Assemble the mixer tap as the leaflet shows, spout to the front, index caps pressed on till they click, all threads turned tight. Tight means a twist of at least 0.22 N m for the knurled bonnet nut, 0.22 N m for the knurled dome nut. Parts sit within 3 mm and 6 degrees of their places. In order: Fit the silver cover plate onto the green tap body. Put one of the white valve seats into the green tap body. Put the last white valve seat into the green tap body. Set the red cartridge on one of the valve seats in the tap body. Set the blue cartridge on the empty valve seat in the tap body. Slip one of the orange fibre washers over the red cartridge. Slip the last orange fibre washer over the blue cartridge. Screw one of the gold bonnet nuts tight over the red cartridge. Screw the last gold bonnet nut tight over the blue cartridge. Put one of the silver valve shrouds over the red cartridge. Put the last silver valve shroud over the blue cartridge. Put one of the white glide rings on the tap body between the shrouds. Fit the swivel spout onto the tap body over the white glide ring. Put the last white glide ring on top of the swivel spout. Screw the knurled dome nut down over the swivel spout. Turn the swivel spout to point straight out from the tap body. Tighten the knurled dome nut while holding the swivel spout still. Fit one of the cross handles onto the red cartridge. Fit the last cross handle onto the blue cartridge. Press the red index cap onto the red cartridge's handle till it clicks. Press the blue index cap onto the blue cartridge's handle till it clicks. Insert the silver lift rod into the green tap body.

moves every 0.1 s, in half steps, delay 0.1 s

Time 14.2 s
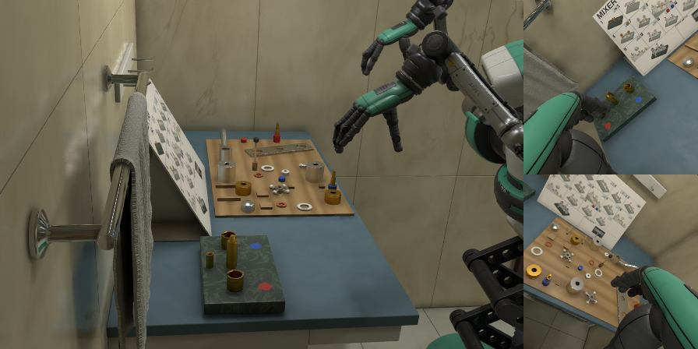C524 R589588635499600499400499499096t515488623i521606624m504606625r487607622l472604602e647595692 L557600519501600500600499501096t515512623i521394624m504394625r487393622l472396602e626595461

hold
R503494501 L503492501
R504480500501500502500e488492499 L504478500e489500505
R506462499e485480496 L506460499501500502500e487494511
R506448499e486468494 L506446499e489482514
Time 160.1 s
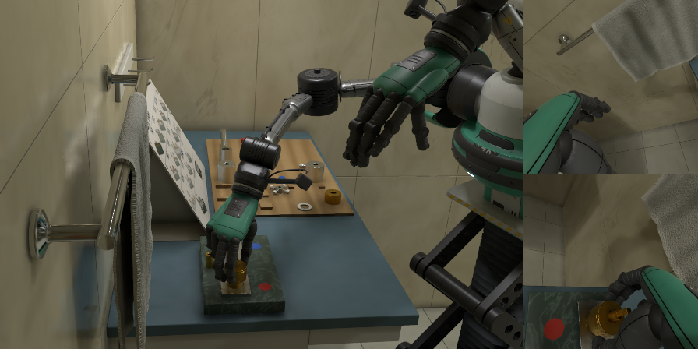C524 R495650484499600501461501408045t515517624i523577625m506577626r490541565l478540558e537591583 L545569432501600500590499544096t515512623i521394624m504394625r487393622l472396602e625577419

R499498498496434497500
R501500497497454499500t500505500i500496501m500494500
R502500499500474500500t500499500i500496500
R500500500500500500500t500501500i500501500m499500500
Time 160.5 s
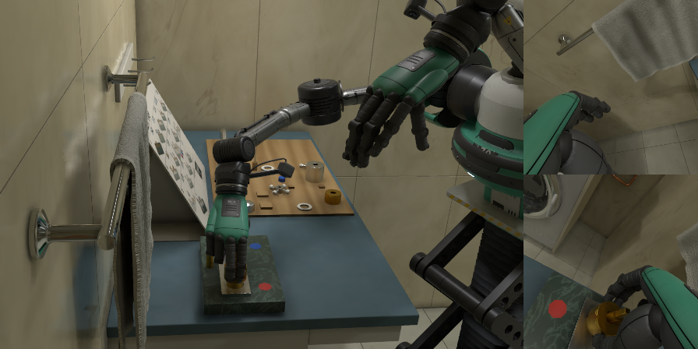C524 R494650484499600500501500400037t515520625i523573626m506571626r490540567l479539560e538596578 L545569432501600500590499544096t515512623i521394624m504394625r487393622l472396602e625577419

R500500500500530500500t500506499i500499500m500498499r500500499l500501499e496486520
R501500502500554500500t501513498i500496499m500496498r500500497l500500497
R501498502500570500500t502515497i500494499m500494498
R503500501500578500500m500493498r500500497l501500497
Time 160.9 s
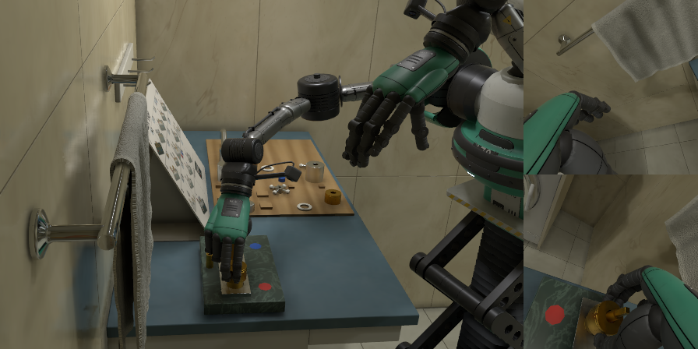C524 R494651484500600500476500403035t514521624i524572625m506571625r490540565l479539558e538594581 L544569432501600500590499544096t515512623i521394624m504394625r487393622l472396602e625577419

R504498498500584500500t503514497i499493499m500491498r500500497l501501497
R502498499500586500500r500500497
R502498499501590502500r500500497l500500498
R502498499501596502500r500500497l500500498
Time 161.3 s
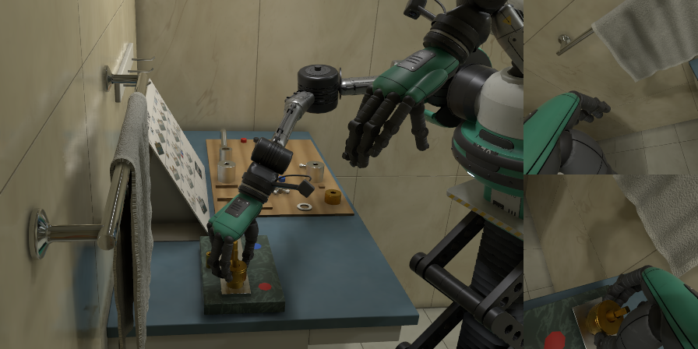C524 R494650484501600500426500433034t514522624i524572625m506571625r490540561l479540555e537589582 L544569432501600500590499544096t515512623i521394624m504394625r487393622l472396602e625577419

R501498497501602502500
R501498497501604502500r500501498l500501498e512502414
R501496497503602501500
R498496496503602501500
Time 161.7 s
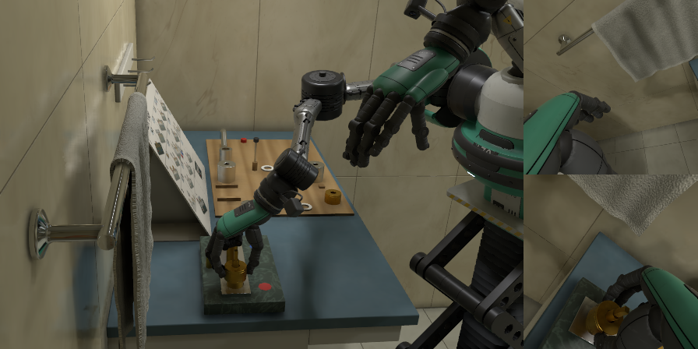C524 R494651484500600499400500499034t514521624i523571625m506570625r491540558l479540552e538590570 L545569432501600500590499544096t515512623i521394624m504394625r487393622l472396602e625577419

R498496496503600501500t503515497m500493498r499501499l500501499
R498494496501594502500
R499494498501576502500
R499494498501544502500t506516497i500495499r500501499
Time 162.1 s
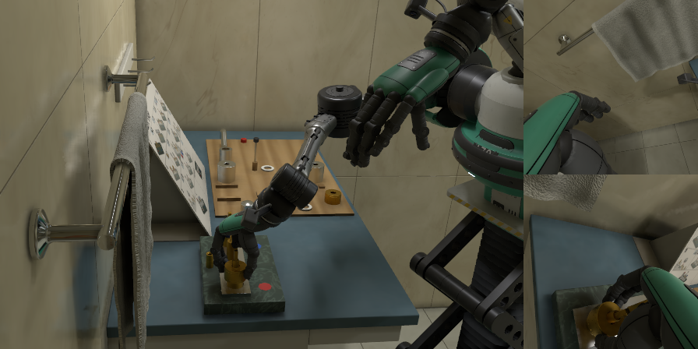C524 R495651484501600499422501562035t512521624i523570625m506570625r490541557l478541551e546592550 L545569432501600500590499544096t515512623i521394624m504394625r487393622l472396602e625577419

hold
hold
Rt505513498i499496499m500494498r500501499
R499496498500496500500t502506499i500498499m500497499
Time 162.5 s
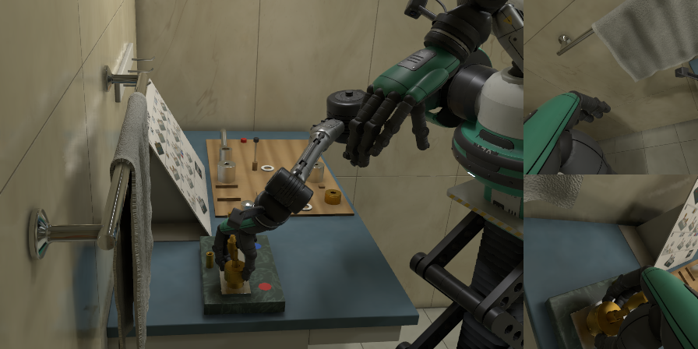C524 R495651484500600500430500571035t513521624i524571625m506570626r490542556l478541551e550593543 L545569432501600500590499544096t515512623i521394624m504394625r487393622l472396602e625577419

R499496498502486499500t499500500i500501500m500501500r500499500
R499496498502474499500t500499500i500501500m500501500e479490530
R499498498500446500500t500498500i500502500m500502500
R501500502499420498500t500498500i500502500m500502500
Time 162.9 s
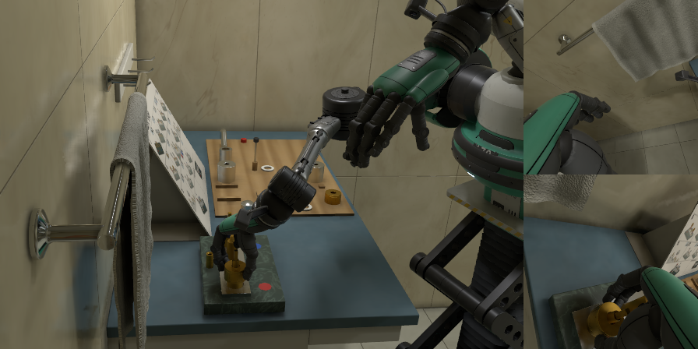C524 R494650484500600500421499561038t513519624i524572625m506572626r490541556l478541551e548592546 L545569432501600500590499544096t515512623i521394624m504394625r487393622l472396602e625577419

R502500504499406498500t500496500i500504500m500504500r500500501e456488603
R504500503499402498500t501497500m500504500r500500503l501498502
R503500501499402498500t502499500r500499504l500498505
R503502501499402498500i500501500r500499507e484494581
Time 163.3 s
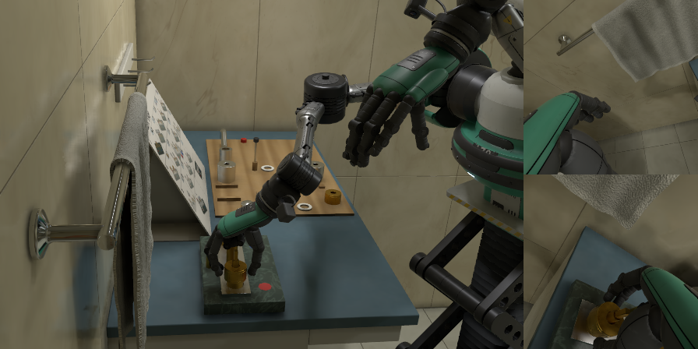C524 R494650484500600500400500498046t513516624i524576625m506577626r490541558l479540552e540590565 L545569432501600500590499544096t515512623i521394624m504394625r487393622l472396602e625577419

R501500502499404498500t501501500
R499498503499404498500r500500504l500500502
R498500501499408498500r500500502
R498500501497412499500l501500502
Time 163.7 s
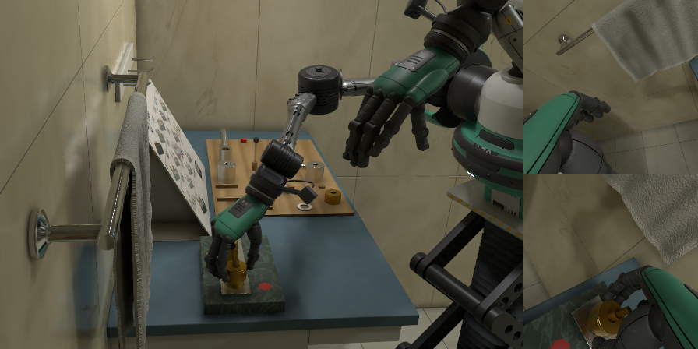C524 R495650484500600501424501435045t514516624i524577625m506577626r490540565l478539557e537589580 L545569432501600500590499544096t515512623i521394624m504394625r487393622l472396602e625577419

R497498499497416499500r500500501
R496498500498418501500l500500502
R497498499497424499500t501505500i500496500m500494499l500500502
R500500500499436498500i500495500
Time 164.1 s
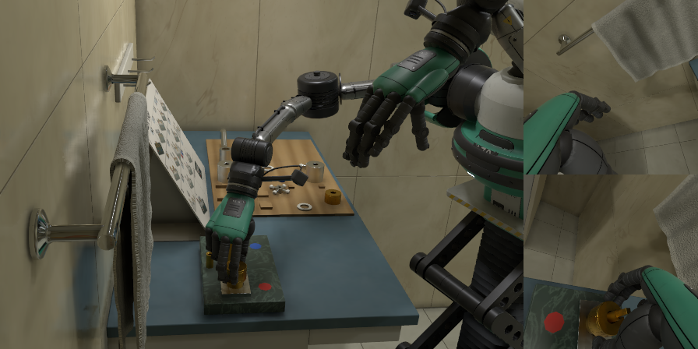C524 R494650484499600500474500403045t514517624i524576625m506577626r490540566l479539559e538593582 L545569432501600500590499544096t515512623i521394624m504394625r487393622l472396602e625577419

R502500499499452498500t500505500i500495500m500494500
R500500500500472500500t500501500i501500500m501500500
R500500500500498500500t500506499i500498499m500498499r500500499l500500499e499494498
R500500500501528502500t500511498i499496499m500496498r500500497l500500497e494484520
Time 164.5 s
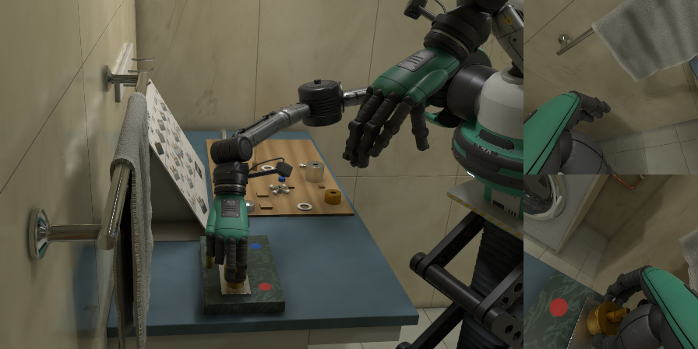C524 R494651484500600500503500400038t516520625i524573625m506572625r490540566l479539560e539596577 L545569432501600500590499544096t515512623i521394624m504394625r487393622l472396602e625577419

R501498502501552502500t500514497i499494499m500494498l501500497
R501498502500568500500r500500497
R500500500498576501500t502514497i499493499m500493498r500500497l501501498
R502500499498584501500r500500497l501500498e500502509
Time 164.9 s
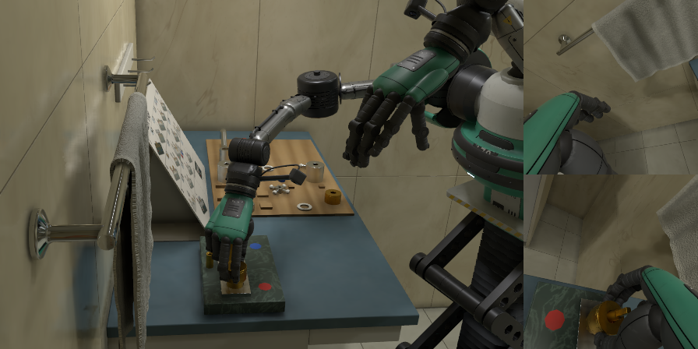C524 R494651484500600501465501407035t514522624i524572625m506572625r490540562l479539557e538592582 L545569432501600500590499544096t515512623i521394624m504394625r487393622l472396602e625577419

R502498499500590500500r500500497l500500498e503518492
R500498500500596500500r500500497l500500498
R499498498501600502500
R499498498501602502500r500501498l500501498
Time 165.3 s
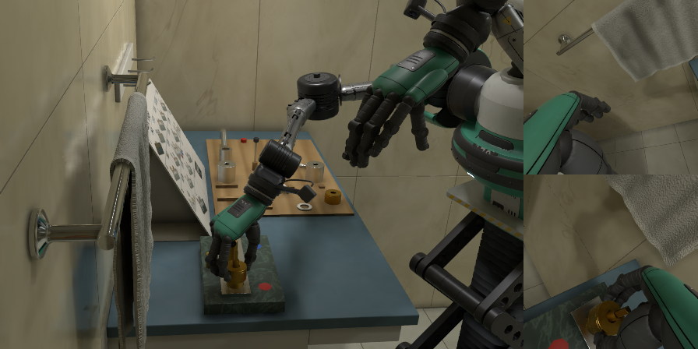C524 R494651484500600500415500447035t515522624i524572625m506572625r491540559l479540554e538593581 L544569432501600500590499544096t515512623i521394624m504394625r487393622l472396602e625577419

R499498498501602502500e512502419
R499496498501602502500
R499496498503602501500r499501499l500501499e530498397
R500496500502600499500
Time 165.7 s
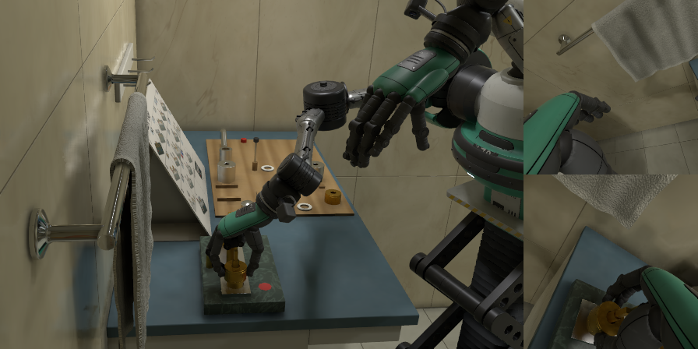C524 R494651484500600500401500517035t514521624i524571625m506571625r491541557l479541552e540594566 L545569432501600500590499544096t515512623i521394624m504394625r487393622l472396602e625577419

R497494499500594500500e549492390
R499494498501578502500t504515497r500501499
R500494500503544501500
R500496500502516499500
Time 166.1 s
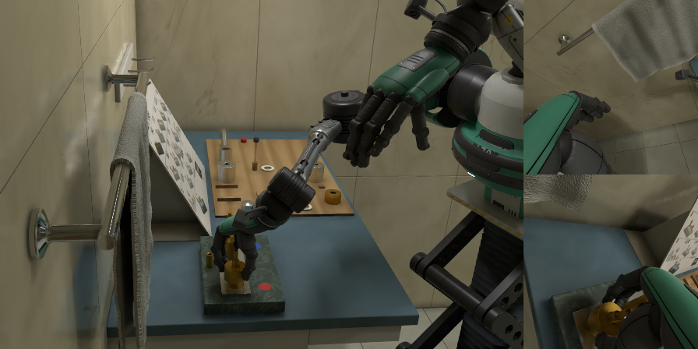C524 R494651484500600500428500569035t513521624i524570625m506571625r490542556l478542551e549594545 L545569432501600500590499544096t515512623i521394624m504394625r487393622l472396602e625577419

hold
hold
R500496500500498500500t503509499i500497499m500496499
R500496500500496500500t500502500i500499500m500499500
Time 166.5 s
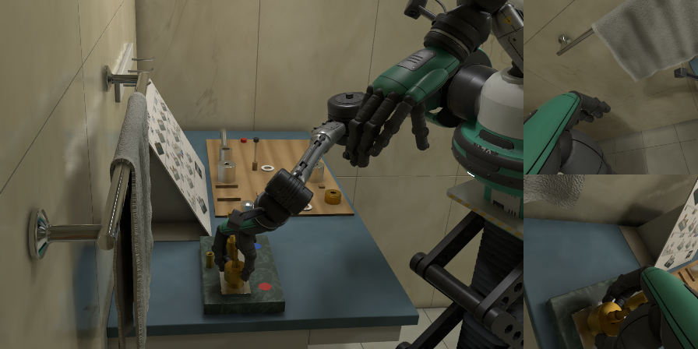C524 R494651484500600500430500571035t513521624i524570625m506571625r490542556l478542551e551594542 L545569432501600500590499544096t515512623i521394624m504394625r487393622l472396602e625577419

R500496500499488498500t500499500i500501500m500501500
R500498500499474498500t500499500i500502500m500502500
R501500502501446497500t500498500i500503500m500502500
R504502503501420497500t500498500i500503500m500502500
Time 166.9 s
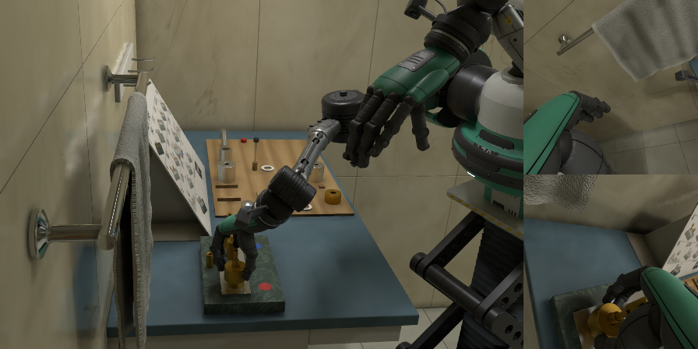C524 R494650483499600500421500561039t513519624i524572625m506573625r490542556l478542551e548594546 L545569432501600500590499544096t515512623i521394624m504394625r487393622l472396602e625577419

R504502503501406497500t500497500i500503500m500503500e456492603
R504502503499402498500
R504500503499402498500t501499500i500502500r500500503l500499502
R503500501499402498500r500499504l501497503e484494586
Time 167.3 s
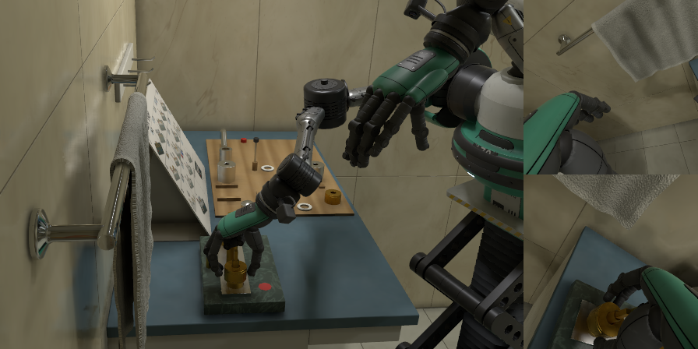C524 R494651484499600500400499499045t513516624i524575625m506576625r490542556l478541551e540593565 L545569432501600500590499544096t515512623i521394624m504394625r487393622l472396602e625577419

R503500501501402497500t502500500r500497504l500498505
R503500501499404498500r500499505
R501500502499406498500r500500504l501499503
R498498501499408498500r500501503l501500502
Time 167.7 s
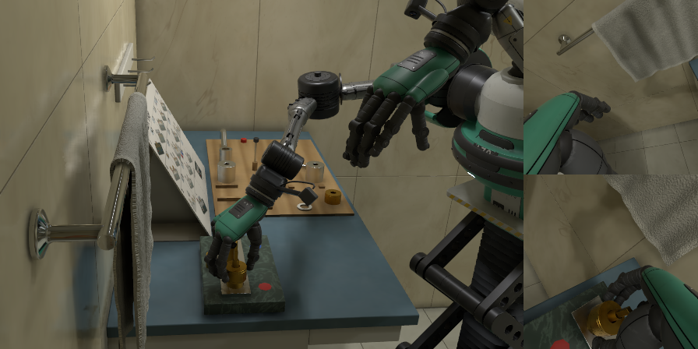C524 R495651484499600501424500435045t515516624i524576625m506577625r490540562l478539557e538592580 L545569432501600500590499544096t515512623i521394624m504394625r487393622l472396602e625577419

R497498499498412496500r500500502l501500502
R497498499496414497500r500500502
R499498498497424499500t500505500i500495500m501495500l500500501
R500500500497438499500
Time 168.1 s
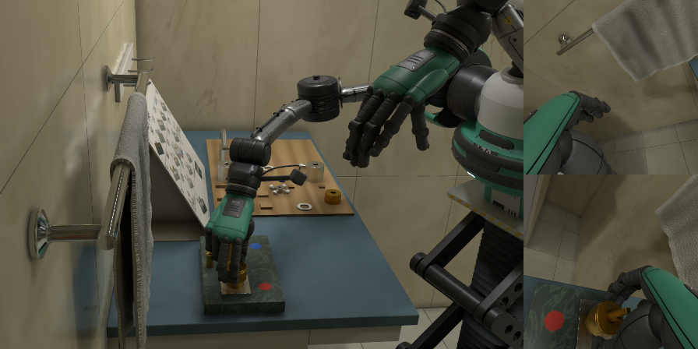C524 R494651484499600501476501403045t515516624i524576625m506576625r490540565l479539559e538595582 L545569432501600500590499544096t515512623i521394624m504394625r487393622l472396602e625577419

R502500499499456498500t500505500m500495500e504506471
R500498500499478498500t500499500i500496500m500495500
R500498500500492500500i500496500m500500499
Rt499501500i500501500m500499500
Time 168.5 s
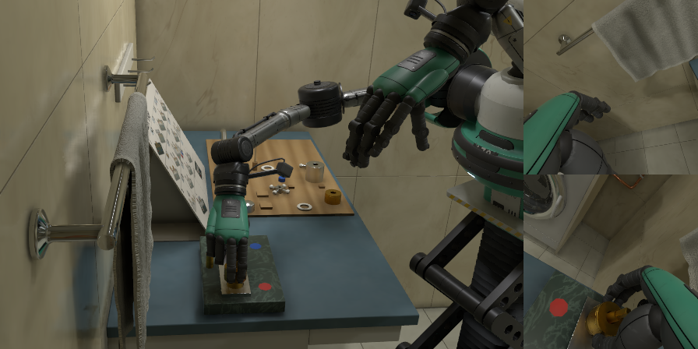C524 R494651484500600500502500400038t516518625i524571625m506571626r490540566l479539559e539597577 L545569432501600500590499544096t515512623i521394624m504394625r487393622l472396602e625577419

R501500502500510500500t500515497i499495499m500493498r500500499l500501499
R499500503500534500500t502528493i498489497m499487496r500500497l501500498
R500500500500556500500i499488497l501500497
R500498500500574500500i499488497m499486495r500500497l501500497
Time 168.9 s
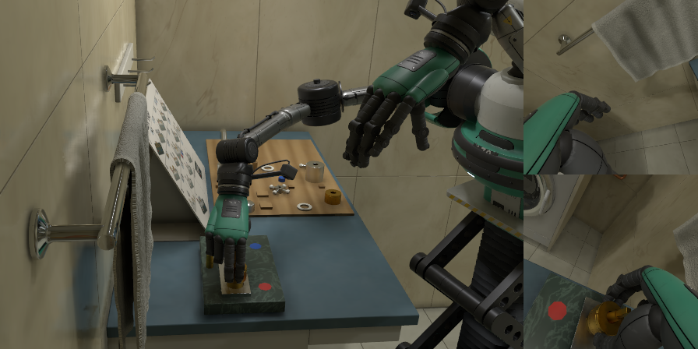C524 R494651484500600500487500401034t515521624i524570625m506571625r490540564l479539558e538597579 L545569432501600500590499544096t515512623i521394624m504394625r487393622l472396602e625577419

R500500500500582500500t503528492i498486497m500484495r500500497
R502500499500588500500t503531490i498484496m500483494r500500497l500500498e503514505
R502498499501598502500t504535488i498483495m500482493r500500497l500500498e508540485
R500498500501606502500l500501498
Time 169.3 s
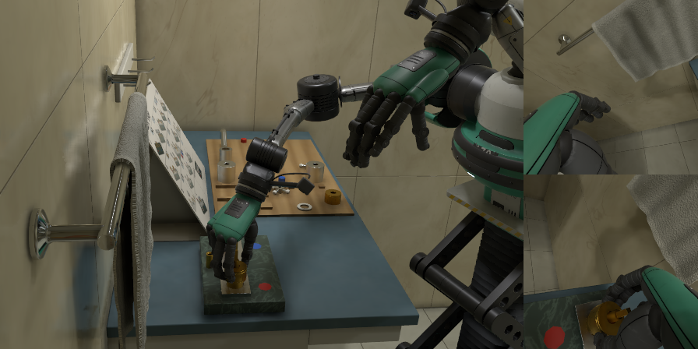C524 R494651484500600500434500425033t514522624i524570625m507571625r490540560l479539555e538595583 L545569432501600500590499544096t515512623i521394624m504394625r487393622l472396602e625577419

R500498500501612502500r500501497l500501498
R500498500501614502500l500501498
R500496500501614502500e520500399
R501496502501586502500t509535487m498480492r499501499l500501499
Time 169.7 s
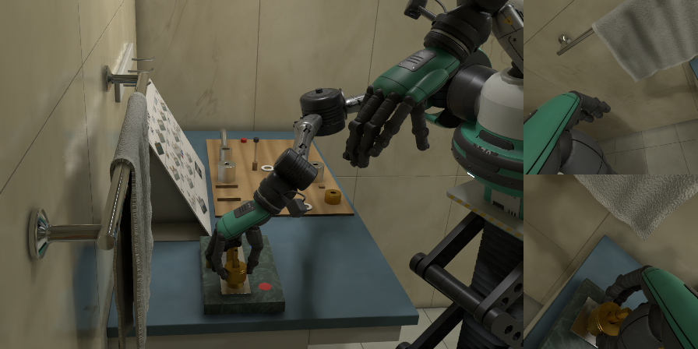C524 R494651484500600500400500494033t511522624i525568625m508571625r490541557l479540552e540600572 L545569432501600500590499544096t515512623i521394624m504394625r487393622l472396602e625577419

R501496502501544502500
Rt514535488i497486496r500501499l500501499
hold
Rt516535488r500501499
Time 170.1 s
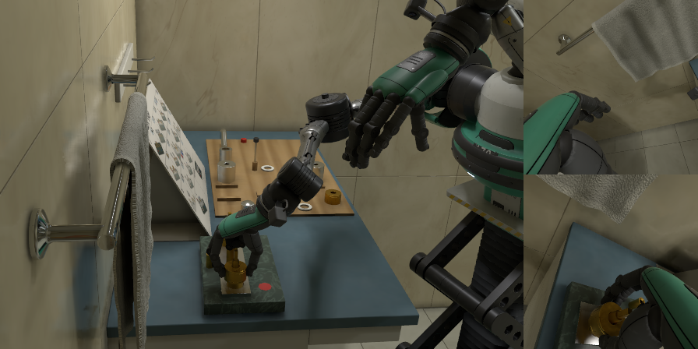C524 R494651483500600500403500522032t508522624i525568625m508572626r490542556l478542551e543600561 L544569432501600500590499544096t515512623i521394624m504394625r487393622l472396602e625577419

R502496504502520499500t517535487
R500496504500548500500
R501496502500550500500
R501496502500528500500t518535487i496485495
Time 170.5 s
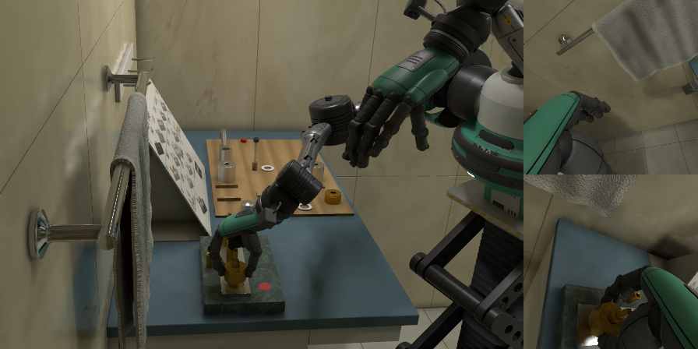C524 R494651484500600500409500541032t509522624i526568625m508572626r490543556l478542551e544600557 L545569432501600500590499544096t515512623i521394624m504394625r487393622l472396602e625577419

R501496502500510500500
Rt519535487m498478491
Rt517534488m498479492
Rt510517497i498493498m499490497
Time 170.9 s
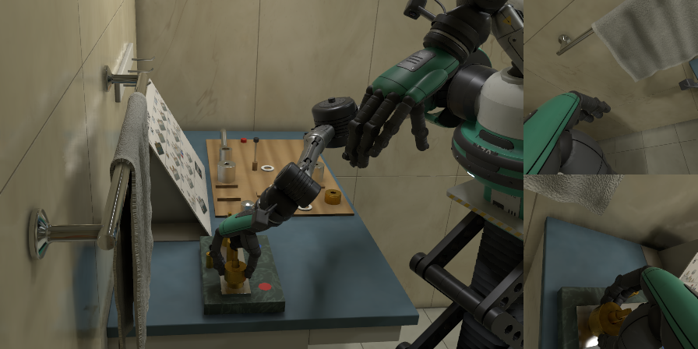C524 R494651484500600500411500546032t510522624i526568625m507571626r490543556l478542551e546600553 L544569432501600500590499544096t515512623i521394624m504394625r487393622l472396602e625577419

Rt499500500i500501500m501500500
R502496504t500499500m500501500
Rt501499500i500502500m500502500
Rt501499500i500502500m500502500
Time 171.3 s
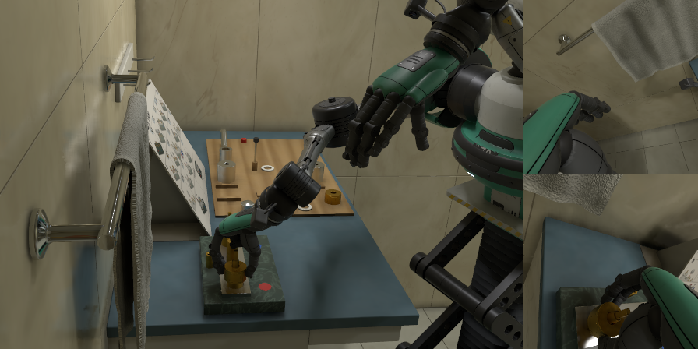C524 R494651484500600500412500547036t508520624i526570625m508573626r490543556l478542551e546600553 L545569432501600500590499544096t515512623i521394624m504394625r487393622l472396602e625577419

Rt501498500i500502500m500503500
Rt503492500i499509500m500508500r500498503l500499501
Rt504494500i498508500m499505499r500498506l501498505
Rt504497500i498505500m499502499r500499505l500499504
Rt503501500r500500503l501499506
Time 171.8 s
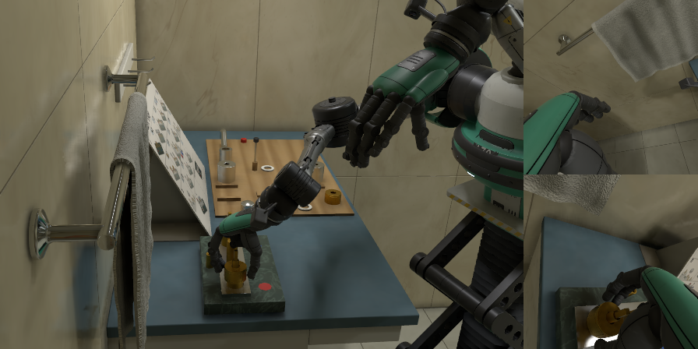C524 R494651484500600500412500547050t512514624i525578625m507580626r490541559l478540552e546599553 L545569432501600500590499544096t515512623i521394624m504394625r487393622l472396602e625577419

R500488500r500500502
R500470500t501500500i500501500r500500502l501499504
R504448509500498500500t501497500i500503500m500503500r500500502l500500502
R512434521500494500500r500500502l500500501e478474533
